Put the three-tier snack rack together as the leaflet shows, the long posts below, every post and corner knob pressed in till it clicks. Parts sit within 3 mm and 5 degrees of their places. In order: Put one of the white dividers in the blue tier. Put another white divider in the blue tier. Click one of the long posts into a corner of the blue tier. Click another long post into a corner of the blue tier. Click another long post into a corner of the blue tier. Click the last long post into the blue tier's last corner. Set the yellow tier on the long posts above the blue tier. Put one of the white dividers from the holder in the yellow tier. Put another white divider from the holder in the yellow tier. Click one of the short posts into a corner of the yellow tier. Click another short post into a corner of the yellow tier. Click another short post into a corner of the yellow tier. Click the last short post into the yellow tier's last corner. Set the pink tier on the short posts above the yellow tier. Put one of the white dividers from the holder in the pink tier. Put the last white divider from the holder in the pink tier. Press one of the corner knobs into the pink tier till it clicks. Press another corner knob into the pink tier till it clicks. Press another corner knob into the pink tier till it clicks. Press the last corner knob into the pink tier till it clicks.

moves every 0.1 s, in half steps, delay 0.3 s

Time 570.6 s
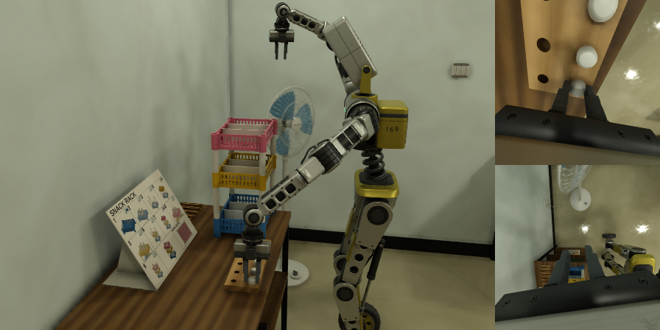C518 R539553820499598520600500501027e603532816 L500704589497599485598500482026e559608612

L518424514
L534412527
L540408535
L537408537502500499500
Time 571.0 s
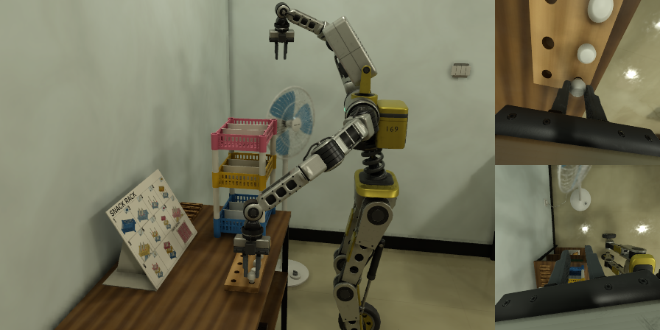C518 R539553820500598520600500501027e603532816 L500695589497599485598500482026e564601607

L535408539
L536408540
L536408543
L534410547
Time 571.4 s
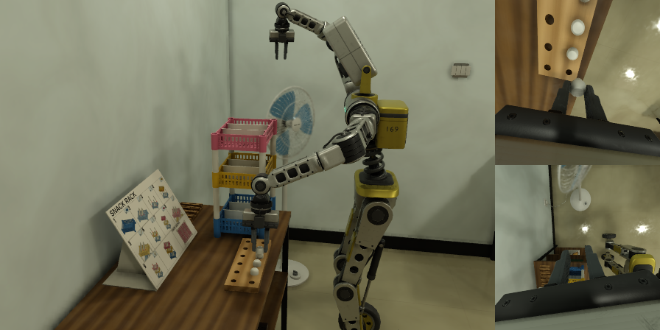C518 R539553820500598520600500501027e603532816 L508675597497599485598501482026e579595599

L531410549500502497500e526504495
L531412552e515506496
L529412553e504502499
L526414559
